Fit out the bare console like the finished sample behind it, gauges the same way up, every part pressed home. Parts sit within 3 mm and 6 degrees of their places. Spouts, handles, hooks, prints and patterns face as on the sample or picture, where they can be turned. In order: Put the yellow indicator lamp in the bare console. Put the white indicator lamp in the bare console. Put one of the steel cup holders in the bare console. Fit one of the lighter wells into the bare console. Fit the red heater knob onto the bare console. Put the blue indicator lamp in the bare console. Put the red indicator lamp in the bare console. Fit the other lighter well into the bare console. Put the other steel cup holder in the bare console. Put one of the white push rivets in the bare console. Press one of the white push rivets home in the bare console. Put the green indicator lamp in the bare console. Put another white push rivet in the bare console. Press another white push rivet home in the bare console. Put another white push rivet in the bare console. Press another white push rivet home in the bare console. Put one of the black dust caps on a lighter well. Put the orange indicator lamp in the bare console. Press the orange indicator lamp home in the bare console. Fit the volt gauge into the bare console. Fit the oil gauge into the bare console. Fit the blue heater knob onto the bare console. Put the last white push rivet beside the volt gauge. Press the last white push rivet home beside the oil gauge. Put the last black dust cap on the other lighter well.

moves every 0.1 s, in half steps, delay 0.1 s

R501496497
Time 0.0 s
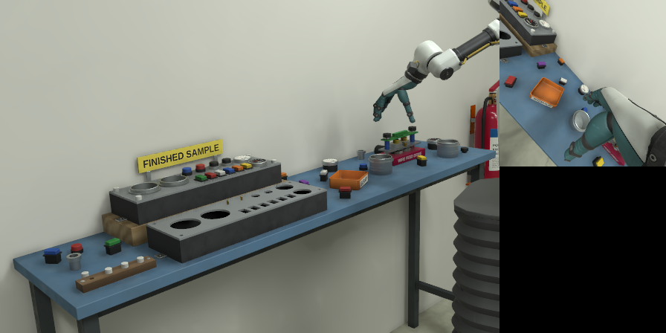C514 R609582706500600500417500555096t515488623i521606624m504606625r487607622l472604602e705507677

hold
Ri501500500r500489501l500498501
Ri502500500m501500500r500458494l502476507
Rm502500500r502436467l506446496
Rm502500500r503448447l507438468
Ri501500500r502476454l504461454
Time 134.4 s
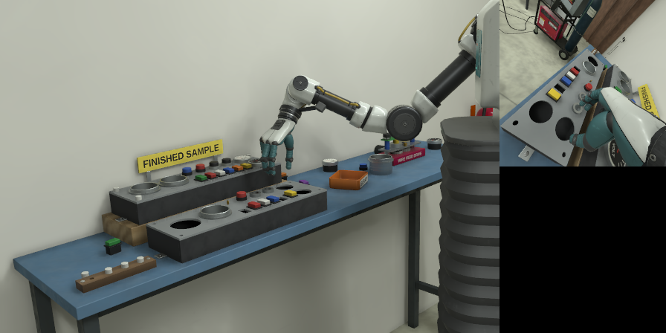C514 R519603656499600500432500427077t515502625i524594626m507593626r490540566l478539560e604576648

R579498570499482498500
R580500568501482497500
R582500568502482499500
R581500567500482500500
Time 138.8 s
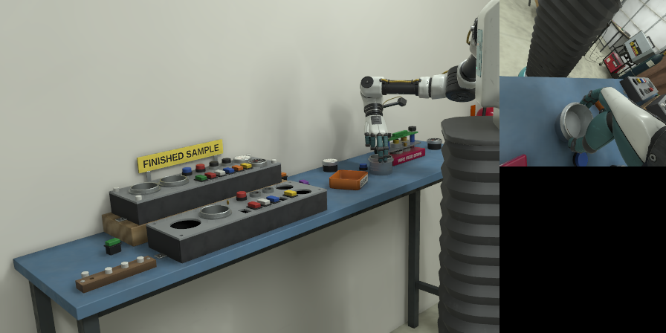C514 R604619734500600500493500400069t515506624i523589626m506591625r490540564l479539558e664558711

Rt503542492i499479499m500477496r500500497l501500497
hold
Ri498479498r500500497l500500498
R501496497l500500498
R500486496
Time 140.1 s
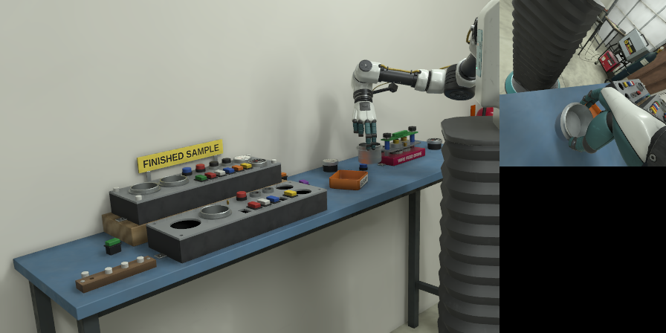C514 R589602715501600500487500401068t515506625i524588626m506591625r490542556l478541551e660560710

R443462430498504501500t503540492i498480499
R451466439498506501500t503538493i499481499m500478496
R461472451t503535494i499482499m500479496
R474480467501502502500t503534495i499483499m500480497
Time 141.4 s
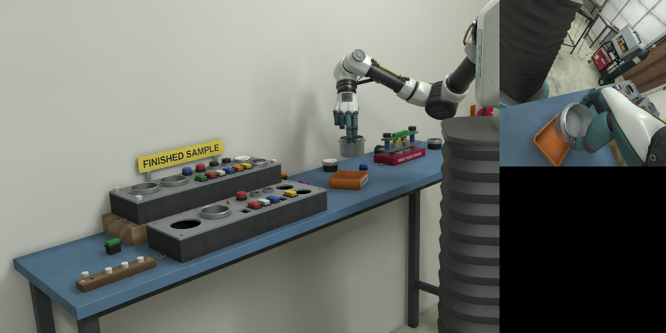C514 R573592697499600500484500401069t515506624i523589626m507591626r490543556l478541551e644569701

B521521511
B526527515
B530531518
B535535520
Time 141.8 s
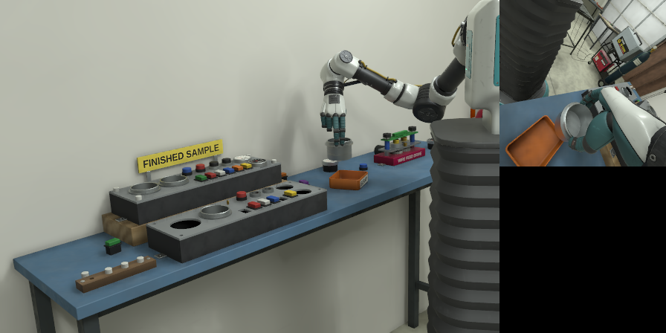C514 R557592686500600500487500401069t515506624i523589626m507591626r490543556l478541551e626569691

B539540522
B541544524
B544546526
B546548527
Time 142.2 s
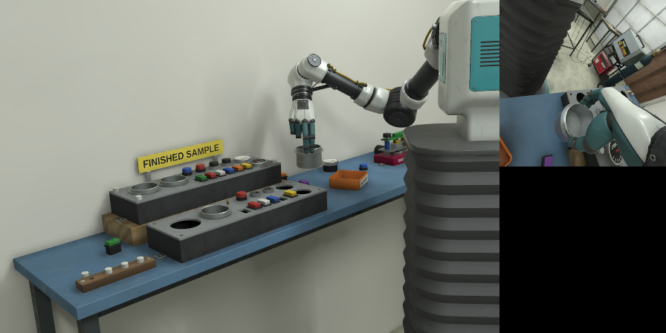C514 R530593666500600500494500400069t515506624i523589626m507591626r490543556l478541551e597569676

B548550527
B548550528
B547549528
B545548527
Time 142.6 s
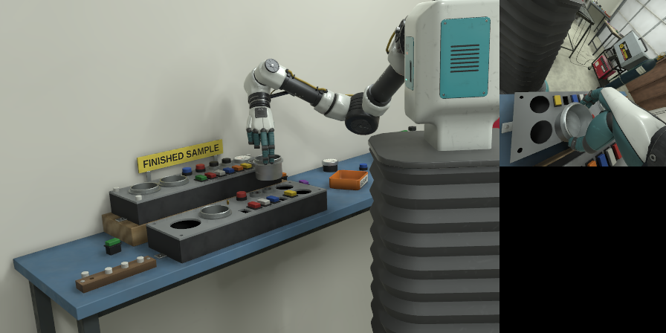C514 R498593638500600500503500400069t515506624i523589626m507591626r490543556l478541551e565569654

B544546525
B542544524
B538540522
B534535520
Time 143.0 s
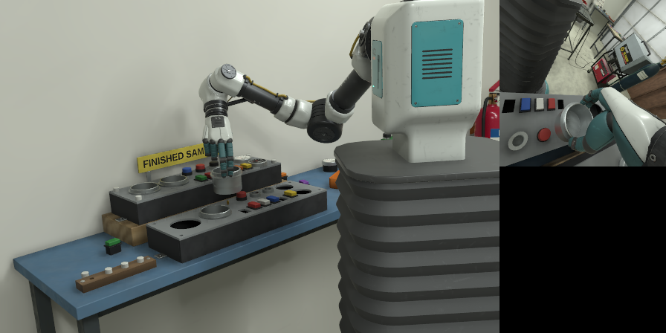C514 R472593611500600500511500401069t515506624i523589626m507591626r490543556l478541551e539569633

B531531518
B526526515
B520521512
B514515508
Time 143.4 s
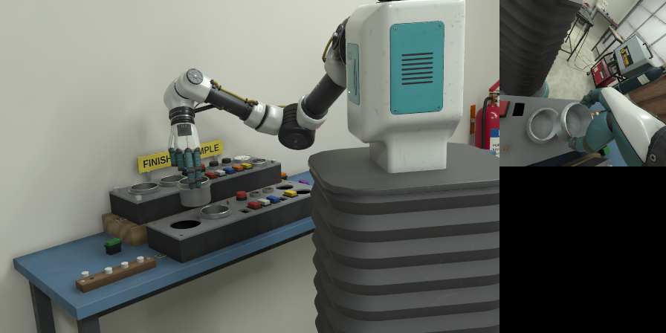C514 R456593592500600500516500401069t515506624i523589626m507591626r490543556l478541551e523568619

B509509505
hold
hold
hold
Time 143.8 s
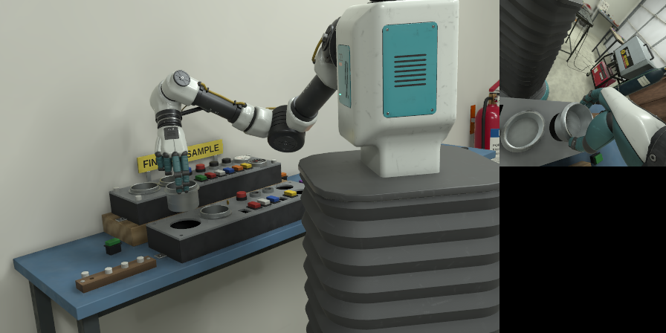C514 R453593587500600500517500401069t515506624i523589626m507591626r490543556l478541551e520568616

hold
hold
hold
hold
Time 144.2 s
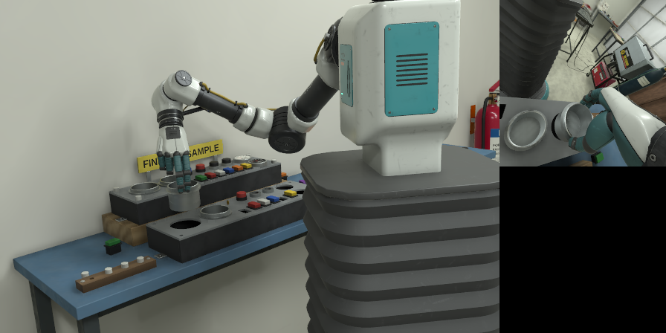C514 R453593587500600500517500401069t515506624i523589626m507591626r490543556l478541551e520569616

hold
hold
R502506496
R503518493
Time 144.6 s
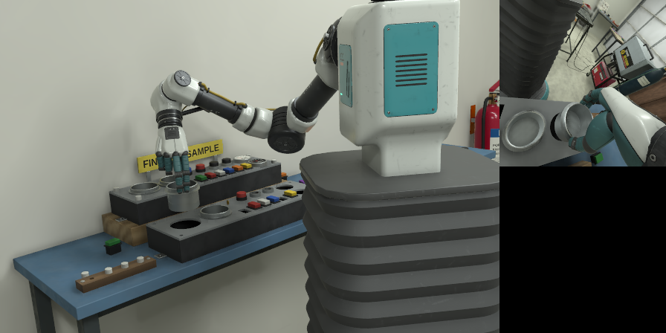C514 R453593587500600500517500401069t515506624i523589626m507591626r490543556l478541551e520569615

R502530492
R502534492
R503528493
R502516496
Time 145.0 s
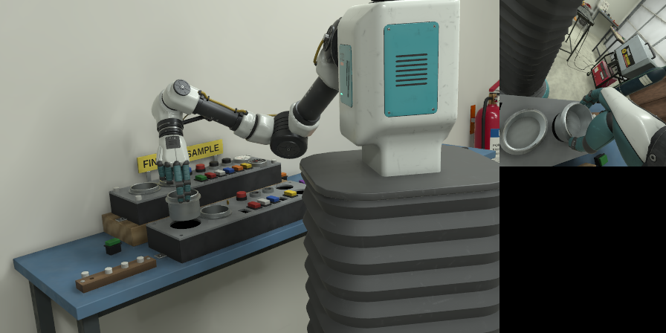C514 R453600586500600500517500401069t515506624i523589626m507591626r490543556l478541551e521573612

hold
R502498499
hold
hold
R503500498499500503500
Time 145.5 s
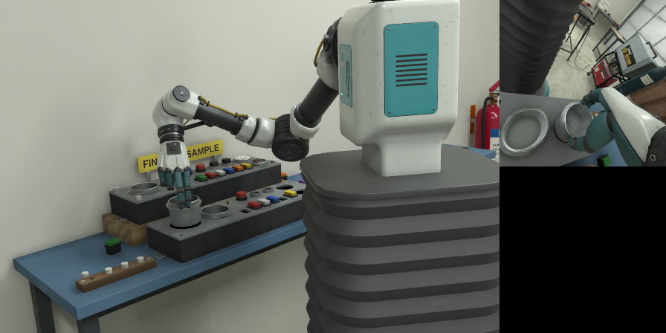C514 R453602586500600500517500401069t515506624i523589626m507591626r490543556l478541551e522573612

R503504498500502504500
R503506498499506503500
R502508499498512501500
R501510497500520500500
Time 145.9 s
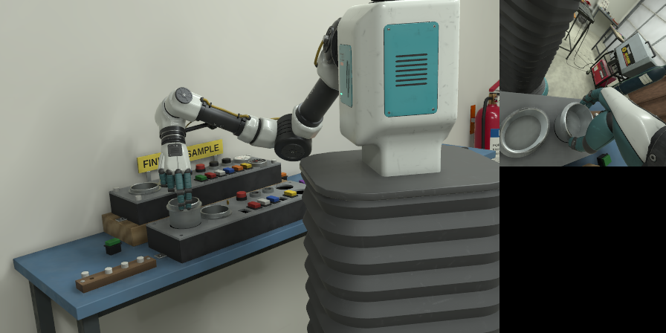C514 R453604586498600499514500401069t515506624i523589626m507591626r490543556l478541551e524573614

R501512497500526500500
R503514498500526500500
R502514499500522500500
R499510498500514500500t505534495i498483499m500480496
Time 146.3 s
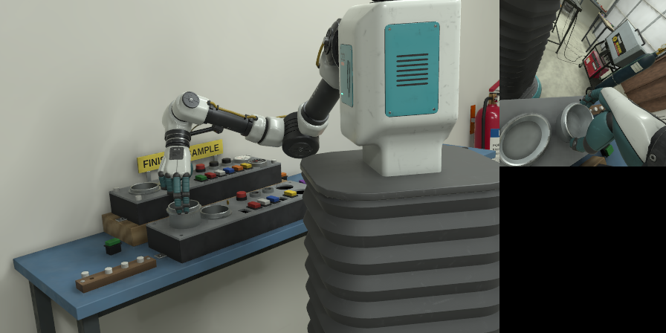C514 R453606586497600500496500400069t513506624i524588625m507591625r490543556l478541551e530573617

hold
Rt507532496i498484500m499481497
hold
R502504499
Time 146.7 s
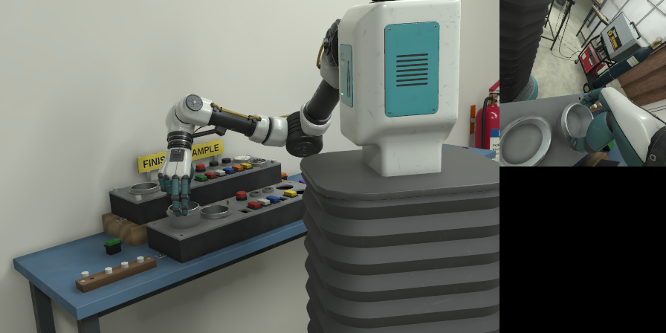C514 R453606586497600500493500400069t512506624i524588626m507591625r490543556l478541551e530573617

R502512499501500497500t508534495i498483499m499480496
R501520497500502496500t508537494i498481499m500479496
R501528497500502496500t507538494m500478496
R502532499t505539493m500479496
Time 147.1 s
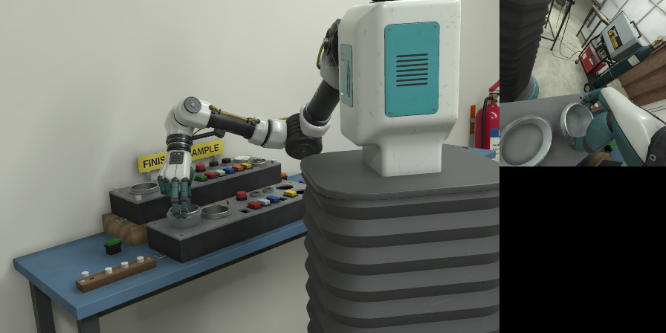C514 R453609586499600500492500400069t516506624i523588626m506590625r490543556l478541551e529574615

R503532501
R503530501
R503528501
R503526501t503538494
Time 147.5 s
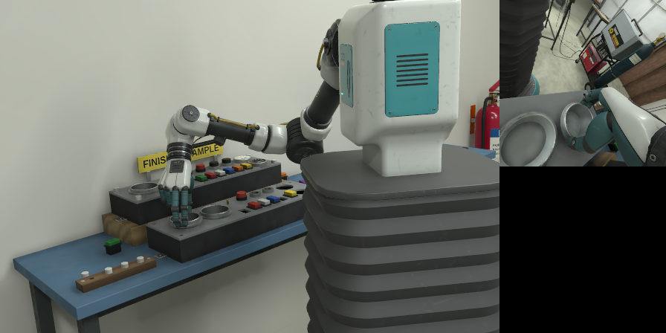C514 R453614586499600500492500400069t516506624i523588626m506590625r490543556l478541551e530577613

R501524502t501538493i499482499m500480497
R501528502
R501530502
hold
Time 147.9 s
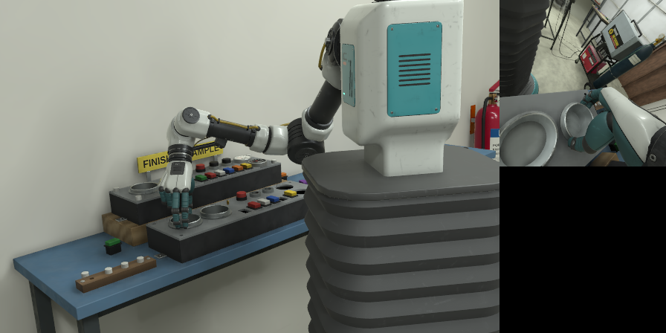C514 R453615586498600499492499400069t516506624i523588626m505591625r490543556l478541551e530577612

Rt501537494i499483499m500481498
Rt501536495m500482498
R501528502t501534495i499484499
R502520499t501533496m500483499
R502510499t501532496i500485500
R502504499t501531496
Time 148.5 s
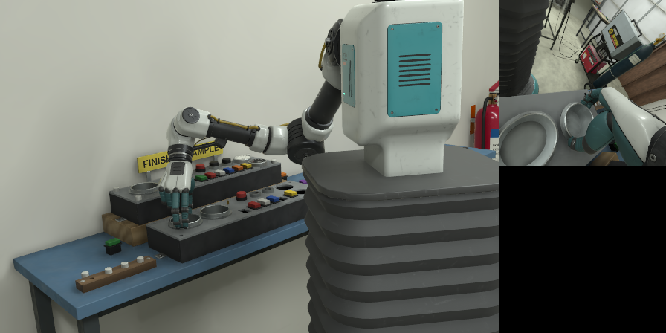C514 R453614586499600499492499400069t516506624i523589625m506591625r490543556l478541551e530576613

R502498496t500524498i500489500m500487499
R502496496t500508500i499496500m500495500
Rt500499500i499501500m500501500
Rt500497500i499503500m500503500
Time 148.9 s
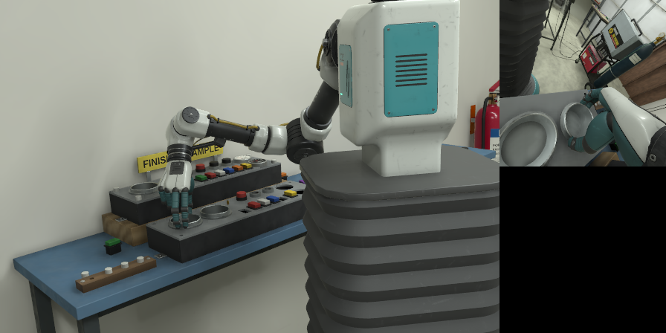C514 R453614586500600499492499400071t516505624i523590625m506591625r490543556l478541551e530576613

Rt500495500i500505500m500506500
Rt500491500i500508500m500509500r500498504l500500503
Rt499494500i501505500m500504500r500499503l500499503
R501494497t499498500i501500500m501499500r500498507l501498506
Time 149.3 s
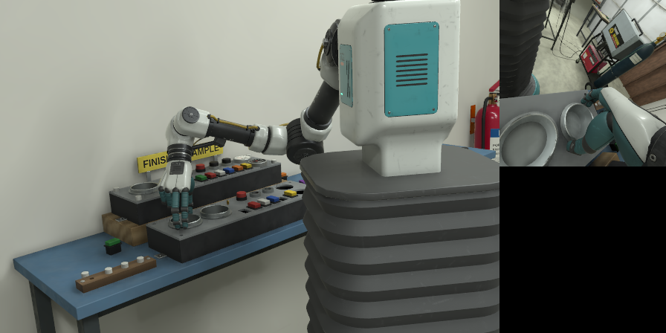C514 R453614586500600500492500400087t516496624i523598625m506599625r490542558l478541553e530576613

R502482499t499502500m501496500r500500504
R501468497i500498500r500500504l500500503
R492458491500504500500r500500502l500500502
R481458481500510500500t500506500i500494500m500494500r500499503l500500502
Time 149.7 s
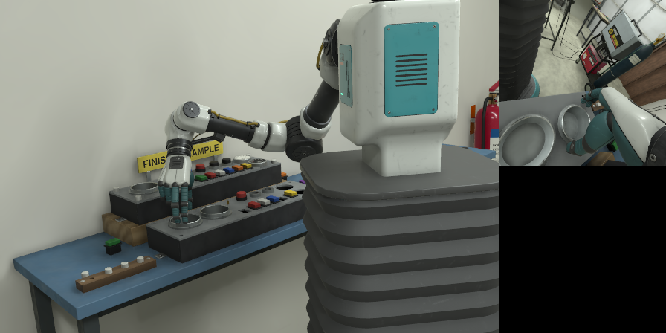C514 R452609585500600500491500400082t515498624i524595625m507595625r490541563l478540558e529575614

R461472466500520500500t500513500i500488500m500488500l501499502
R443488449500530500500i500488500m500488500
R434500443500536500500t500512500i500489500m500488500r500500501
R433506441500536500500t500511500i500488500m500488500
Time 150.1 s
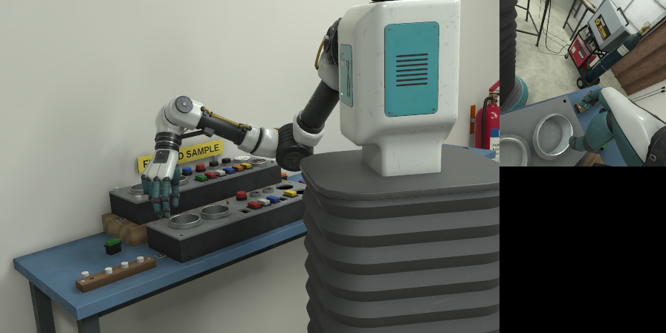C514 R441605576500600500471500404056t515511624i524582625m507582625r490540566l479539560e521581601

R434510443500536500500t500510500i500488500m500488500
R434512443501536502500t500509500i500488500m500488500
R435512444503536501500t500509500i500494500m500495500
R434514443503536501500t500508500i500495500m500495500
